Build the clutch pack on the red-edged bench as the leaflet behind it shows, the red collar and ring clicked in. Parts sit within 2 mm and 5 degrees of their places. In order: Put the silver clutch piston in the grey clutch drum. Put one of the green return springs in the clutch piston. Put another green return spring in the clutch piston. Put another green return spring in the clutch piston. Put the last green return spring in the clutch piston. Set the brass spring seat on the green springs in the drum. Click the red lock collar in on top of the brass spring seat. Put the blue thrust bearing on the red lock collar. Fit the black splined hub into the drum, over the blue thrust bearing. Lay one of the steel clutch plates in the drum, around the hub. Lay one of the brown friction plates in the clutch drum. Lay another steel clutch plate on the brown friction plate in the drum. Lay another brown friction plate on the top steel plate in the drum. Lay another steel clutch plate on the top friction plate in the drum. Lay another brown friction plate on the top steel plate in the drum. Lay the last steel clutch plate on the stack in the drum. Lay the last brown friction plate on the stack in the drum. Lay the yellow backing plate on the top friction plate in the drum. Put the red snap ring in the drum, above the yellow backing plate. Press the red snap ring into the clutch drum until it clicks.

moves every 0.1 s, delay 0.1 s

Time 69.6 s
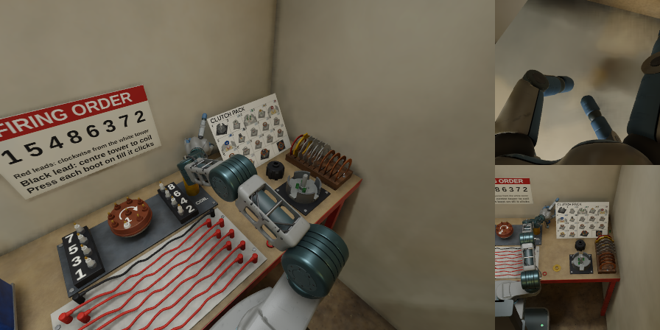C540 R445643465487524596405470495022t500479657i624500638m500521657r376500638e490596352

R500511500
R500506500i501500499
hold
hold
R499501497500497498500i502500498
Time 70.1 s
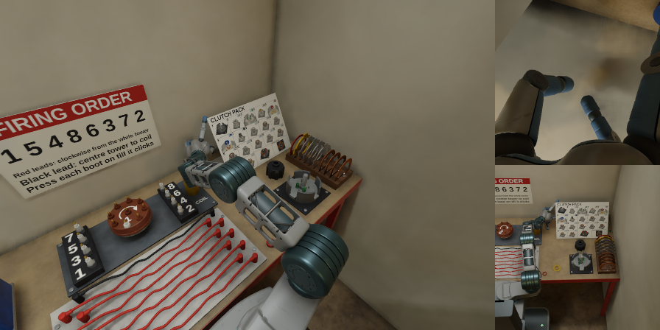C540 R445646465487525596405470495022t500479657i623500639m500521657r376500638e490598353

R498500494500493496500
R499500492500491495500
R499500492500491495500
R499500492500491495500
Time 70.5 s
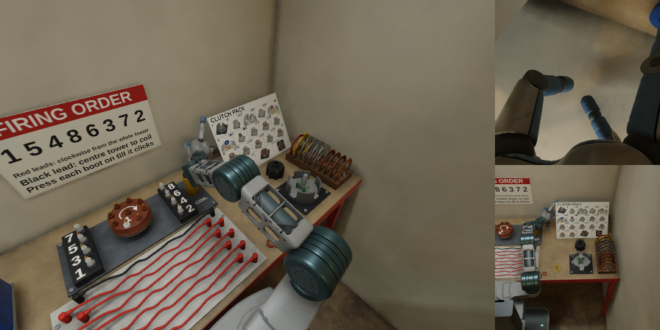C540 R445645463480526595404474487022t500479657i622500640m500521657r376500638e493595352

R499500492500491495500i503500497
R499500492500491494500
R500500493500491494500i504500496
R500500492500490494500
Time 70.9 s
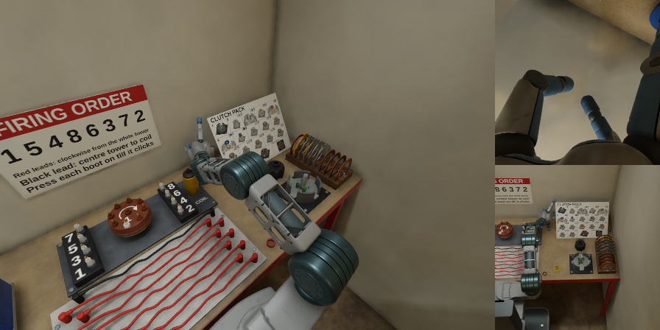C540 R444645460471527592405481475022t500479657i622500640m500521657r376500638e498591350

R501500492500491494500i504500496
R500500491500491493500i504500495
R500501491500492493500i505500495
R501502491499493493500i505500494
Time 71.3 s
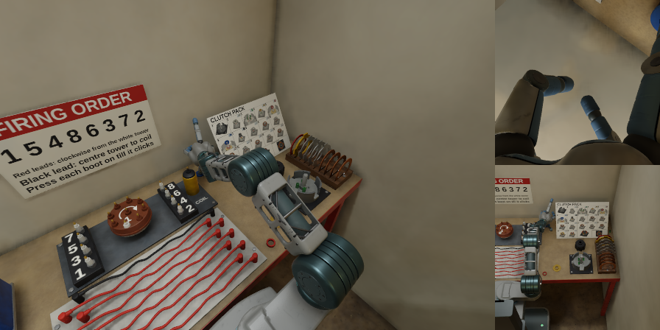C540 R443645456462530587408490463022t500479657i622500640m500521657r376500638e503588349

R501503490498493492500i505500495
R502504489496495491500
R504504488494497492500i507500493e506492493
R507505485493499493500
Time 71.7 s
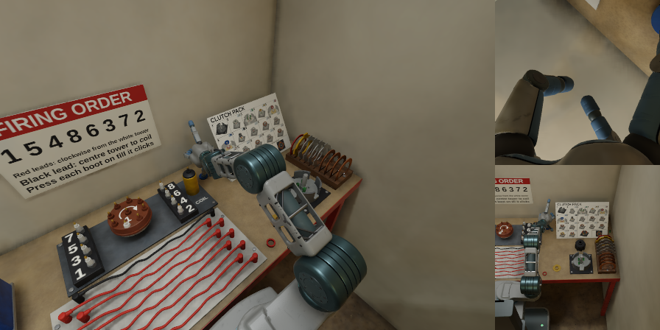C540 R444646452458537583411499455022t500479657i623500638m500521657r376500638e507584348

R511505482493501494500i507500493
R516504480494504496500i507500493
R520503480495506498500
R523502481497507498500
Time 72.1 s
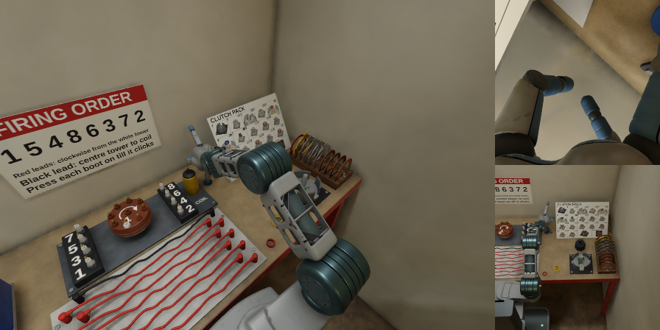C540 R448648444462549579410502456022t500479657i624500637m500521657r376500638e509579343

R523501483499506498500
R524501484501506497500i506500494
R525500484501505497500i506500495
R525500485502504496500e507496484
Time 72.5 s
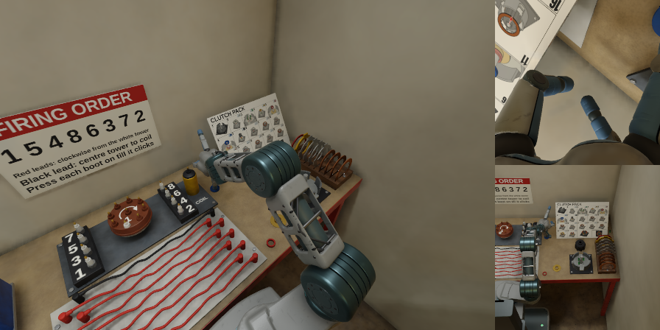C540 R458649436471551581407504464022t500479657i625500637m500521657r376500638e512575336

R526501487502503495500
R525501489502502495500i500500501
R521501492502501496500i498500502
R513501496
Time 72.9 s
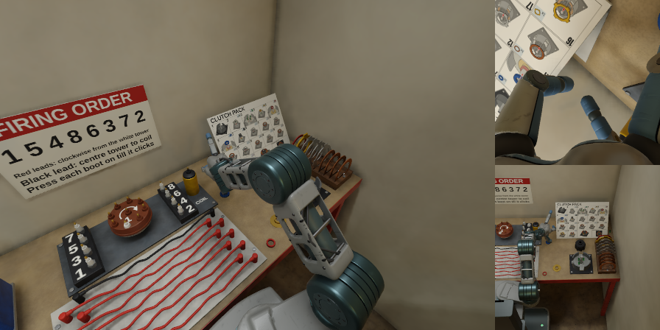C540 R469649430478551583406510468022t500479657i628500634m500521657r376500638e515572330

R505501499i499500501
Ri499500501
hold
R500499502
R500491502
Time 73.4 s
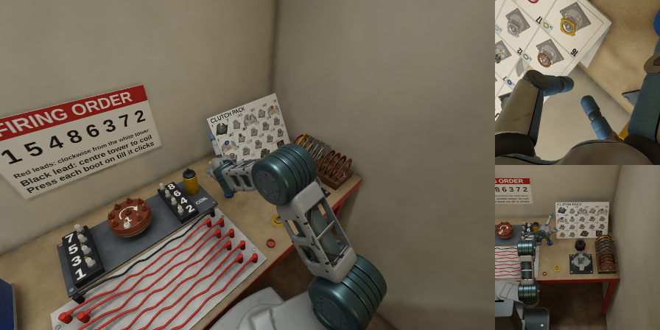C540 R472649429479552583406512469022t500479657i625500638m500521657r376500638e516571328

R500482502501500500500
R500474500
R499471500
R499474500
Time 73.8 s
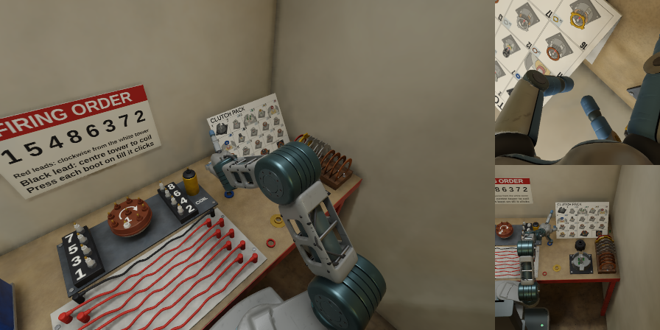C540 R472643429479551583406513469022t500479657i624500638m500521657r376500638e518568327

R500481500
R500490500
hold
hold
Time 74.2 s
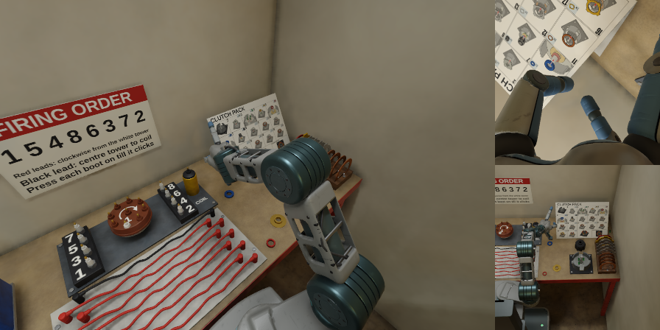C540 R472634429479551584406513469022t500479657i624500638m500521657r376500638e520565324

hold
R499500500
R496500498497501503500
R490499493493503507500
R483498487488505511500
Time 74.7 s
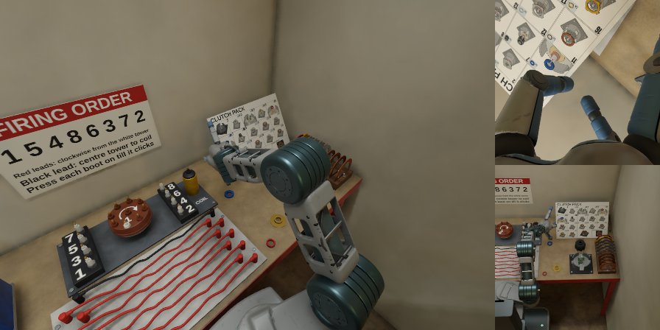C540 R471635429479552583405510469022t500479657i624500638m500521657r376500638e520565324

R476498480483507514500e497491501
R471497473478509517500e498486502
R467496464474512518500e497485501
R466493454471514517500e496486500
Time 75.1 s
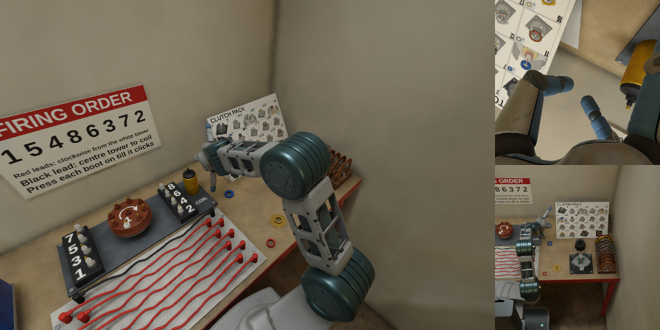C540 R462634420475565572403485480022t500479657i624500638m500521657r376500638e520561324

R467491445469517514500e496485498
R471489438468519511500e495487498
R477487433468520507500e496488497
R485484430469521502500
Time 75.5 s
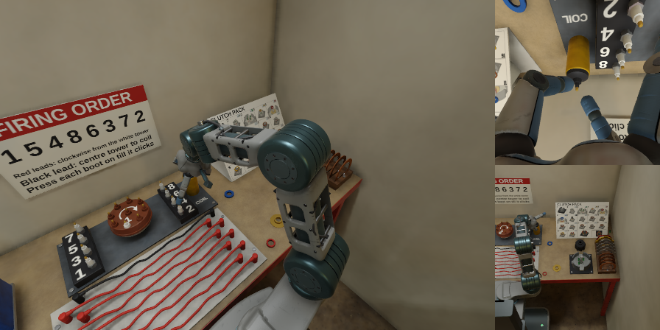C540 R448631398472584546409461515022t500479657i624500638m500521657r376500638e518555323

R493483431472521497500
R500483435476520494500
R506483441481518492500
R510483449485516490500
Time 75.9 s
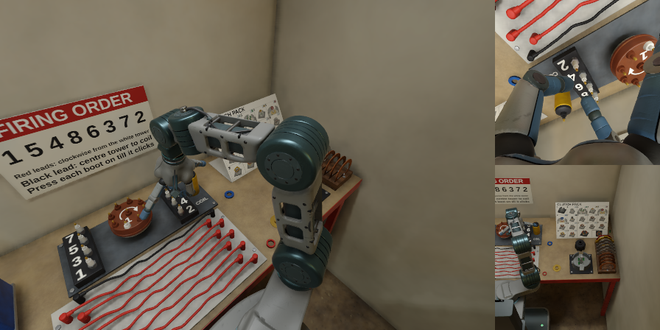C540 R444625368482597517420476555022t500479657i624500638m500521657r376500638e518553321

R512486458488514490500
R511489469492511491500
R509492479495507493500
R505495488497504496500
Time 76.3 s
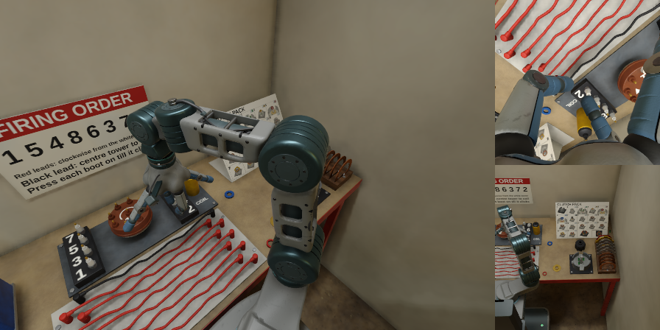C540 R449619350496600503432496574022t500479657i624500638m500521657r376500638e518552320

Re495501491
Re495501491
Re495501491
R500500500
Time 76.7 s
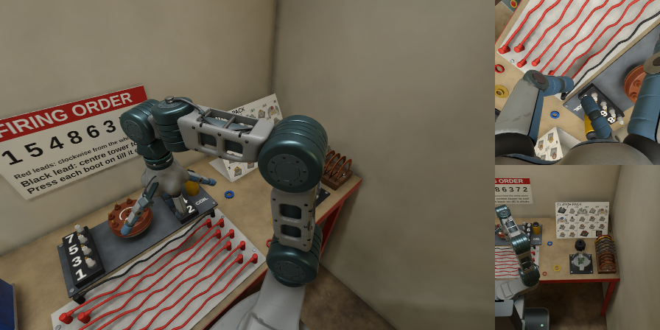C540 R450618347500600500435500576022t500479657i624500638m500521657r376500638e517552320

R502500498
R507500492
R513500485
R518500480
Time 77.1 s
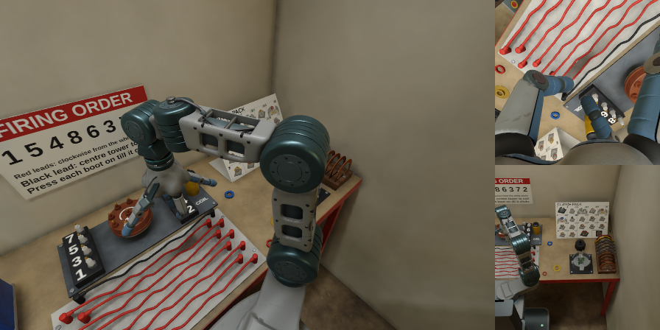C540 R451618345500600500435500576022t500479657i624500638m500521657r376500638e519552319

R519500479
R516500482
R511499487
R506500493
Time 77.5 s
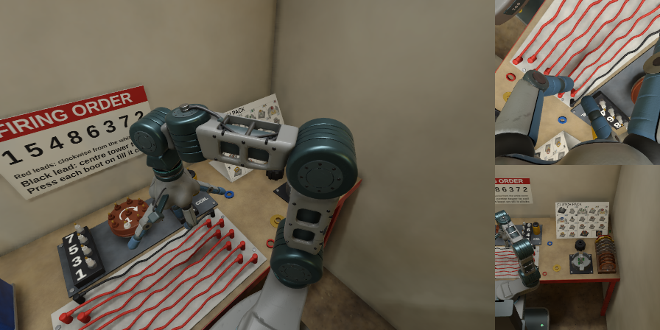C540 R458618337499600500435499576022t500479657i624500638m500521657r376500638e528551315

R502500498
hold
hold
hold
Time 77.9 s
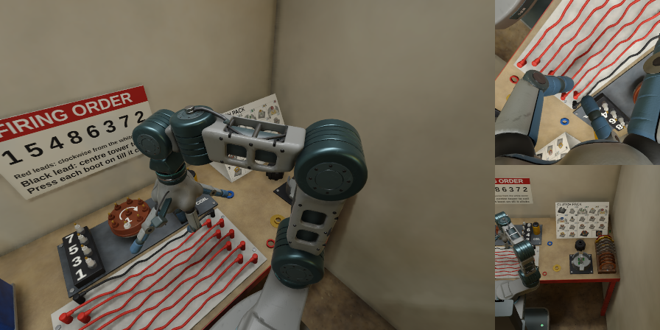C540 R460618335500600500435500576022t500479657i624500638m500521657r376500638e529551315

B498500496
B496500489
B494500480
B491500472
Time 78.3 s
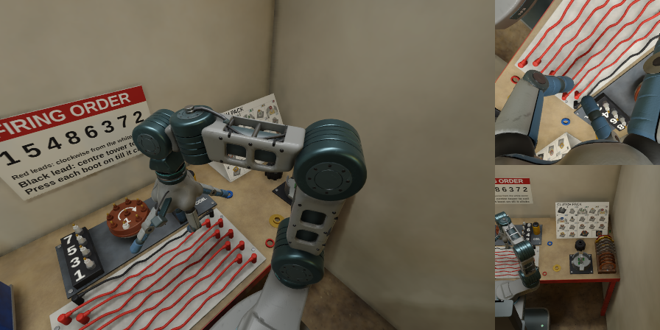C540 R460618335500600500435500576022t500479657i624500638m500521657r376500638e529551315

B488500465
R501500500 B486501458
B484501452
B482501447
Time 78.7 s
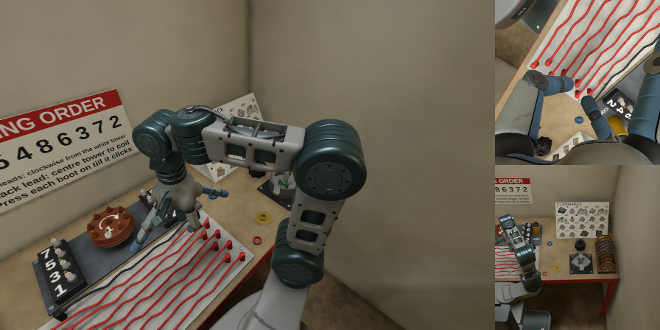C540 R460618335500600500435500576022t500479657i624500638m500521657r376500638e529551315

B480501443
B478501437
B476502432
B475502427
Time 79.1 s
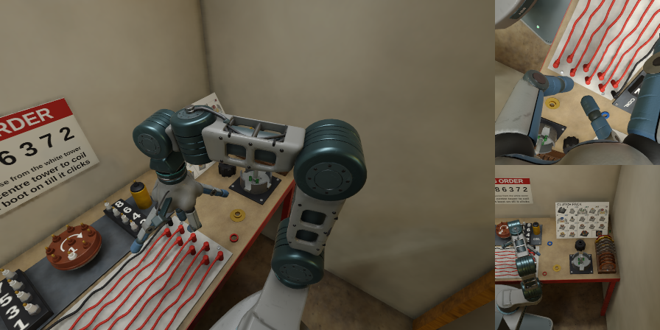C540 R460618335500600500435500576022t500479657i624500638m500521657r376500638e529551315

B474502425
R500500500 B473502423
B472502421
B472502419
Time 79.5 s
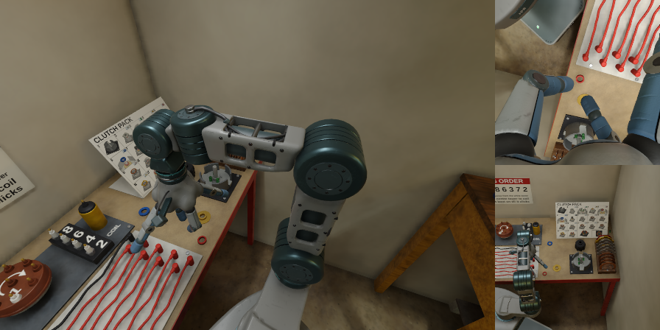C540 R460618335500600500435500576022t500479657i624500638m500521657r376500638e529551314

B472502418
R500500500 B472503418
B472503419
B472502422
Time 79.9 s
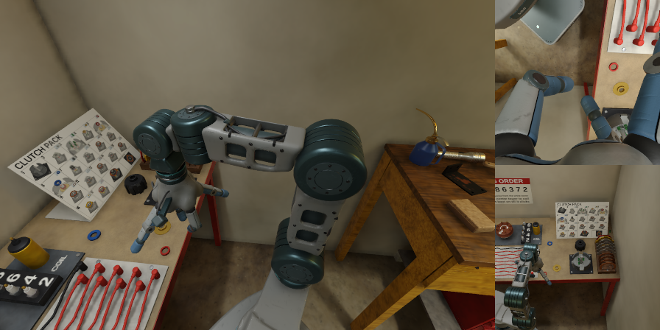C540 R460618336500600500435500576022t500479657i624500638m500521657r376500638e529551314

B473502425
B474502425
B476502428
B477502433
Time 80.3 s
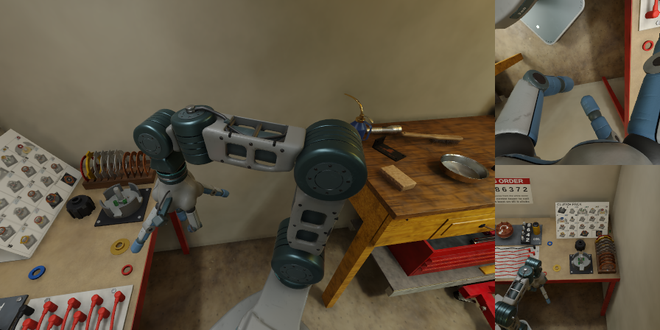C540 R460618336500600500435500576022t500479657i624500638m500521657r376500638e529551315

B478502438
B480502443
B483502450
R499500500 B485502455
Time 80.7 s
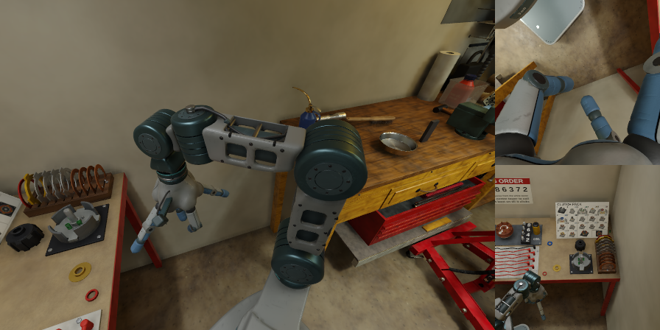C540 R460618336500600500435500576022t500479657i624500638m500521657r376500638e529551315

B486501461
B489501468
R499500499 B491501475
B494501481
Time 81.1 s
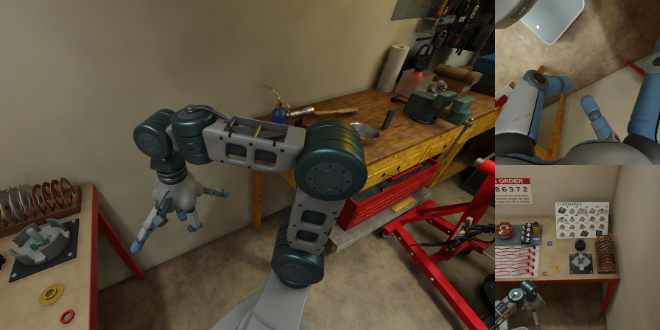C540 R460617336500600500435500576022t500479657i624500638m500521657r376500638e529551315

B497501489
B500501495
B507501496
B516501494
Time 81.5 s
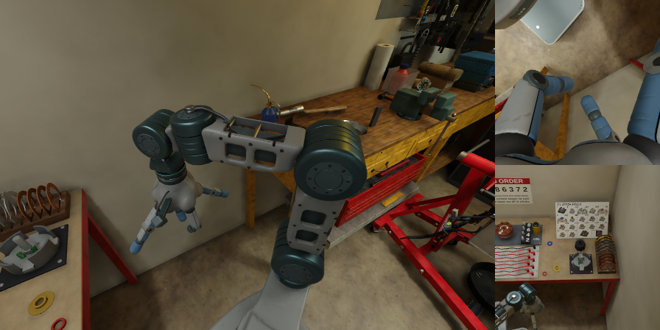C540 R460618335500600500435500576022t500479657i624500638m500521657r376500638e529551315

B526501489
B536500484
B545500479
B551499478
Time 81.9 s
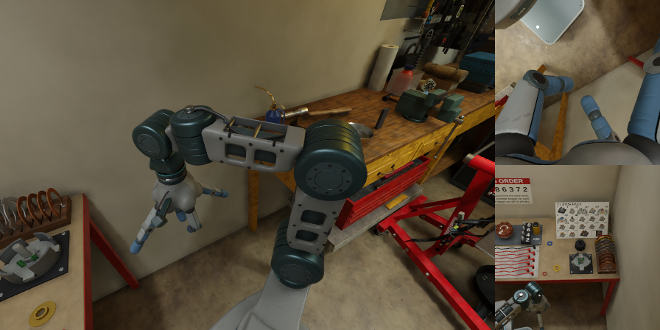C540 R460617335500600500435500576022t500479657i624500638m500521657r376500638e529551315

B557499477
B562498477
B565498477
B567497477
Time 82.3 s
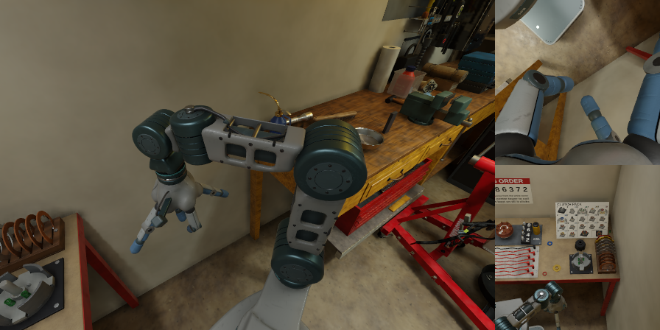C540 R460618335500600500435500576022t500479657i624500638m500521657r376500638e529551315

B567497479
B565497481
B562498484
B558498486
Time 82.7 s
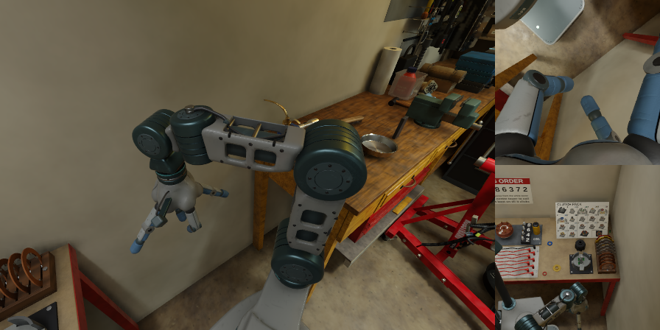C540 R460618335500600500435500576022t500479657i624500638m500521657r376500638e529551314

B551498487
B544498489
B535498493
B526499496
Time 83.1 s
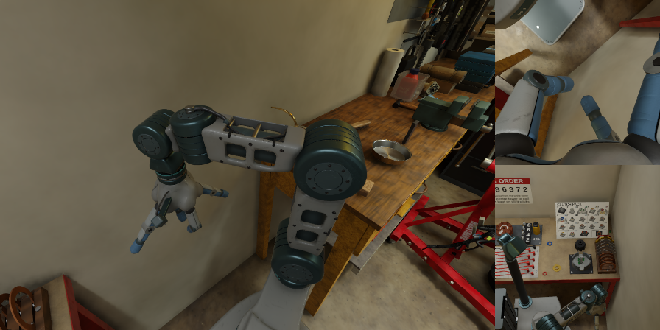C540 R460618335500600500435500576022t500479657i624500638m500521657r376500638e529551314

B516499499
B507499501
B502499504
B502499510
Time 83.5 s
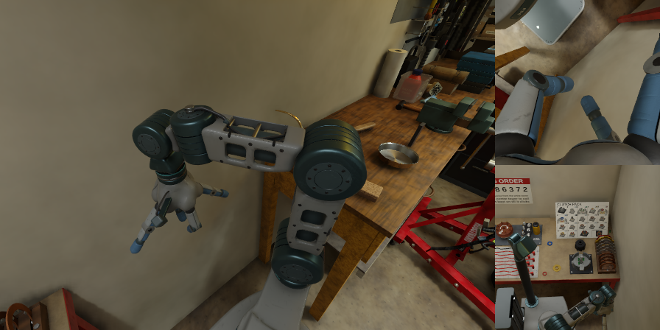C540 R460618335500600500435500576022t500479657i624500638m500521657r376500638e530551314

B504499517
B506499524
B508499531
R499500499 B510499537
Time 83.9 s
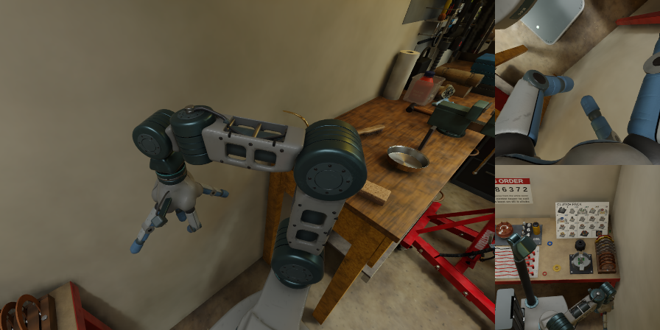C540 R460618335500600500435500576022t500479657i624500638m500521657r376500638e529551315

B511499544
B513499551
B514500557
B516500563
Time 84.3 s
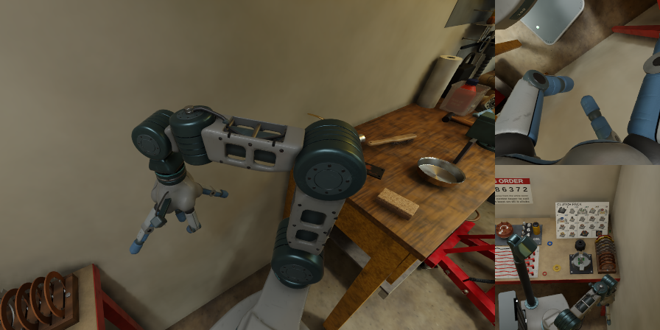C540 R460618335500600500435500576022t500479657i624500638m500521657r376500638e529551315

B517500569
B519500574
B520501579
B520501583
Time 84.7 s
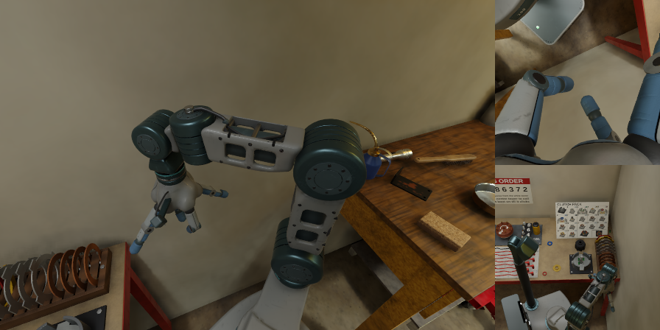C540 R460618335500600500435500576022t500479657i624500638m500521657r376500638e529551315

B521501586
B522501587
R499500500 B523502590
B523502592
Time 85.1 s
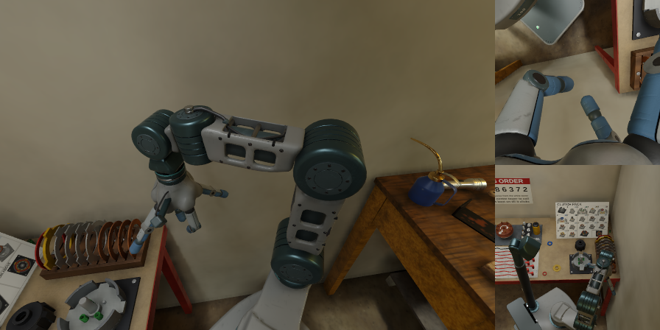C540 R460618335500600500435500576022t500479657i624500638m500521657r376500638e529551315

B523502592
B523502591
B523502590
B522502588
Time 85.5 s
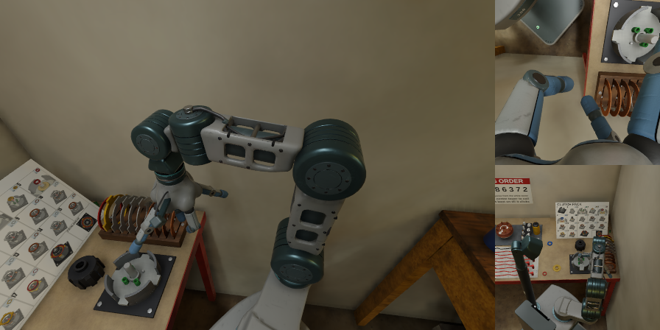C540 R459618335500600500435500576022t500479657i624500638m500521657r376500638e529551315

B522502586
B522502583
B521502580
B520502577
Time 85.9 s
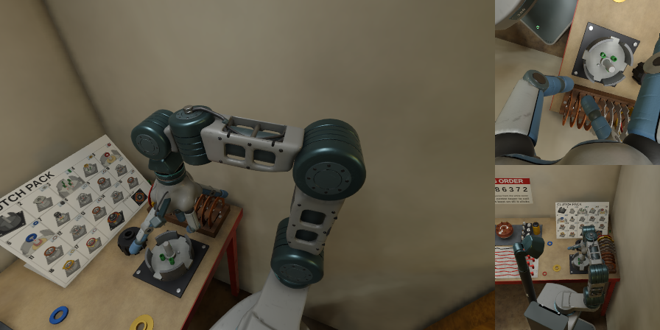C540 R460618335500600500435500576022t500479657i624500638m500521657r376500638e529551315

B519502572
B517502566
B516502560
B515502554
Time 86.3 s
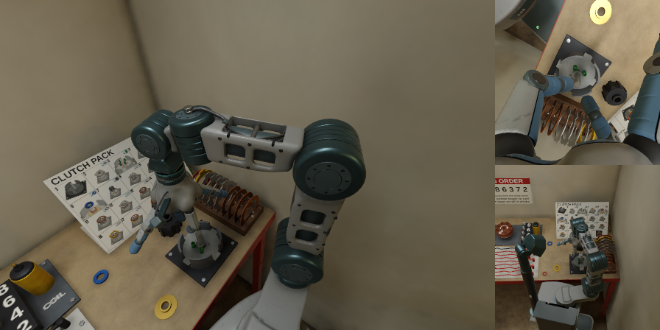C540 R460618335500600500435500576022t500479657i624500638m500521657r376500638e529551315

B513502548
R501500501 B511501542
B510501535
B508501529
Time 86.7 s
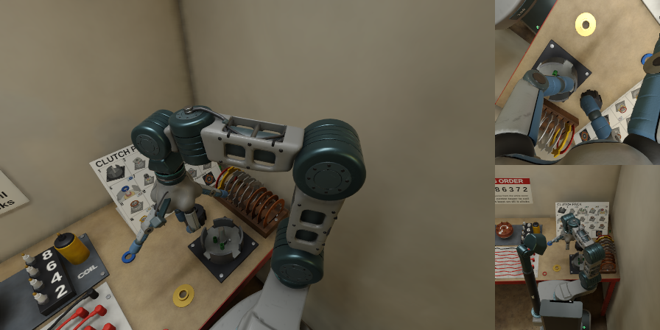C540 R460618335500600500435500576022t500479657i624500638m500521657r376500638e529551315

B506501523
B505501516
B503501509
hold
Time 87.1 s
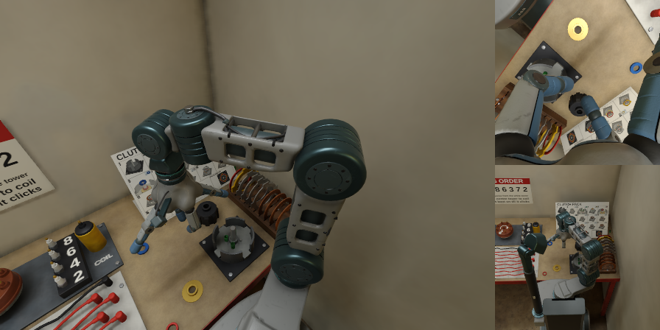C540 R460618335500600500435500576022t500479657i624500638m500521657r376500638e529551315

hold
hold
hold
R503499506500505500500 B500500500
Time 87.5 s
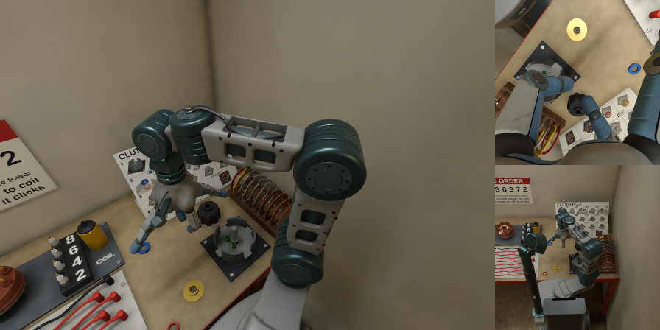C540 R460618335500600500435500576022t500479657i624500638m500521657r376500638e529551315

R506497512500510499500
R508496519501514499500
R509496523501517498500
R510496525501519498500
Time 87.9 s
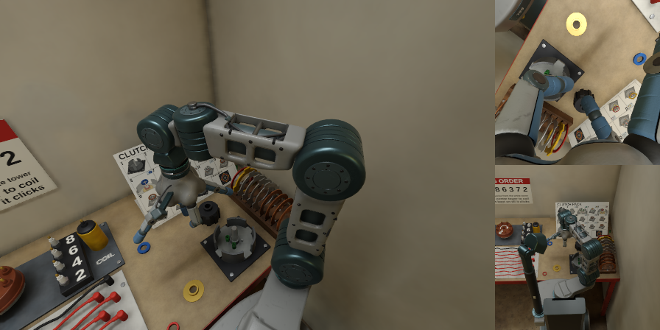C540 R462617340501600500445500583022t500479657i624500638m500521657r376500638e529551314

R510497526501519499500
R510498526501519499500
R510499527500519498500
R510500528500519498500
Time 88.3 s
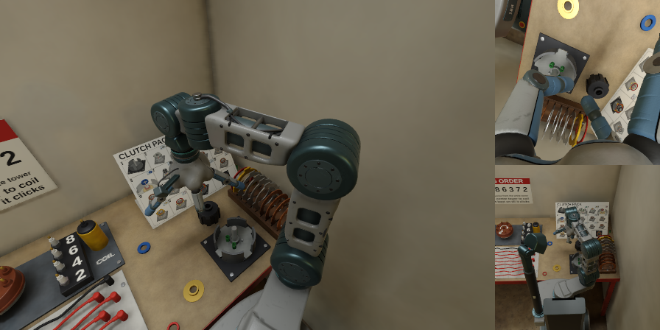C540 R467615351503600501470500595022t500479657i624500638m500521657r376500638e527551315

R510501528501519499500
R511502528501519499500
R511503529501519499500
R510503530500519499500
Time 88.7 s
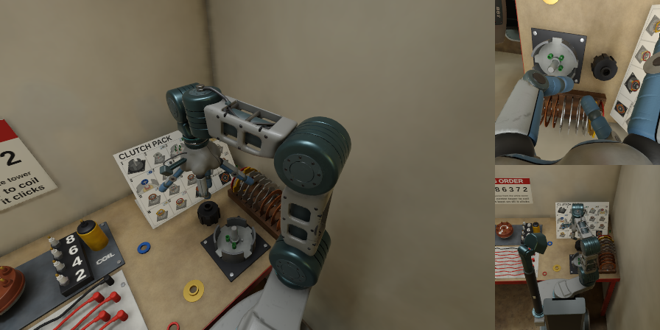C540 R471615363505600499498501600022t500479657i624500638m500521657r376500638e523552318

R511504530500519499500
R512505531501519499500
R512505531501519500500
R513506532501519500500
